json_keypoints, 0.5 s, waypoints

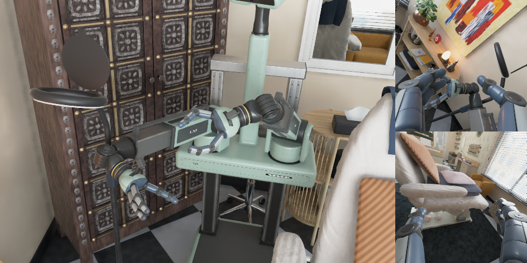R 666 -204 1092, 42 86 -29, 89 -33 32, 126, tips 0 -75 146, 12 74 147, -12 74 147. L 604 -138 1297, 54 -81 -24, -51 -54 67, 57, tips 0 39 145, 12 -36 147, -12 -36 147. Camera 1454 57 1772, -87 -17 -47, -21 98 3
{"right": {"points": [615.1, -307.3, 1127.1, 601.1, -180.2, 1068.8, 730.8, -228.4, 1115.6], "thumb": [0.0, -74.9, 145.6], "index": [11.5, 73.6, 146.7], "middle": [-11.5, 73.6, 146.7]}, "left": {"points": [538.4, -41.0, 1325.5, 584.0, -158.5, 1323.1, 623.2, -116.8, 1271.2], "thumb": [0.0, 38.7, 145.4], "index": [11.5, -35.8, 146.6], "middle": [-11.5, -35.8, 146.6]}}

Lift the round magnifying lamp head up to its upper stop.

{"right": {"points": [615.1, -307.2, 1127.1, 601.1, -180.2, 1068.8, 730.8, -228.4, 1115.6]}, "left": {"points": [550.7, -158.9, 1349.9, 593.6, -272.0, 1378.1, 620.5, -257.7, 1321.8], "thumb": [0.0, 33.8, 145.4], "index": [11.5, -31.8, 146.6], "middle": [-11.5, -31.8, 146.6]}}
